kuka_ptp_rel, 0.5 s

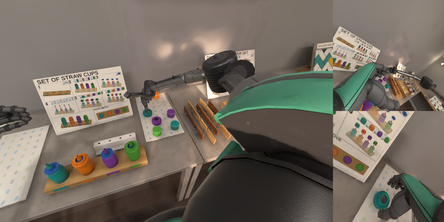R joints 81 51 -112 70 53 -40 74, 591 -401 67, -1 0 -100, 89 -45 0, 75, tips 15 2 125, 21 92 125, 4 92 126, -13 93 121, -28 94 107. L joints 50 40 -44 80 138 -66 10, 480 63 363, -59 -80 -9, -80 60 2, 82, tips 15 2 124, 21 -95 125, 4 -95 125, -12 -96 121, -28 -96 106. Torso joints 388. Base. Head -44 42. Camera 67 -58 612, 52 -52 -68, -70 -72 1

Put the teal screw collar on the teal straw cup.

R: PTP_REL {A1 -4.42, A2 -3.31, A3 -0.29, A4 -5.66, A5 -1.40, A6 4.00, A7 1.96}
R: GRIP(67.2)
R: SET_thumb({thumb_x 0.0, thumb_y 8.1, thumb_z 0.1})
R: SET_index({index_x 0.0, index_y -6.7, index_z 0.0})
R: SET_middle({middle_x 0.0, middle_y -3.7, middle_z -0.4})
R: SET_ring({ring_x 0.0, ring_y -3.2, ring_z 0.0})
R: SET_little({little_x -0.1, little_y -2.2, little_z 1.0})
L: GRIP(81.8)
